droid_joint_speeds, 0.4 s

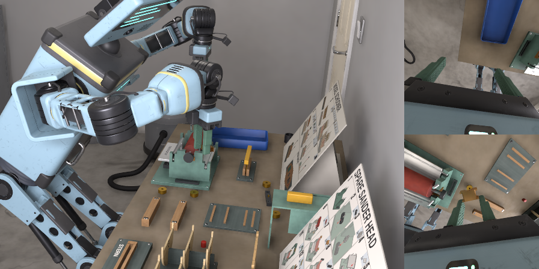R joints 137 46 -88 108 103 -99 20, 485 -217 157, 0 -1 -100, 69 -73 1, 33. L joints 141 63 -78 125 -66 108 -113, 385 281 211, 0 0 -100, 0 -100 0, 110. Torso joints 316. Base. Camera 713 -1554 752, -16 91 -38, 98 19 4

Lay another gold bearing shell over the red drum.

[-0.05, -0.23, 0.11, 0.28, 0.07, 0.02, -0.81, 0.73, 0.00, 0.00, 0.00, 0.00, 0.00, 0.00, 0.00, 0.00, 0.002, 0.000, 0.000, 0.000]
